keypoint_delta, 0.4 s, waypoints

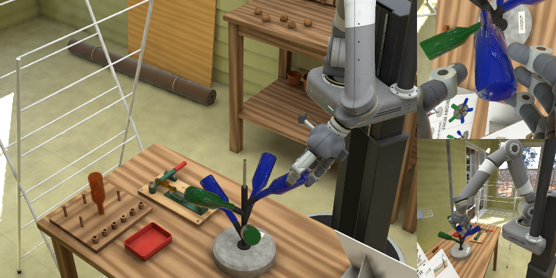R 220 1039 1284, -52 85 -1, 55 34 77, 55, tips 0 -35 176, 30 31 177, 0 43 179, -30 28 177. Base. Camera 1388, -2 58 82, 100 3 0

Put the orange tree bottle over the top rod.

R510491498489494486509507514t500487500i500515501m500505499r500518501 B500500500
